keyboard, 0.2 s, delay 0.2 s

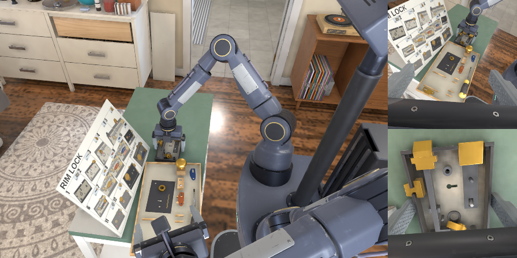R -86 930 846, 0 100 0, 99 0 -11, 110. L -44 557 295, -22 50 84, 94 -11 32, 110. Base. Camera 948, 2 69 72, 100 -3 0

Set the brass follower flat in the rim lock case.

R> w1 x40
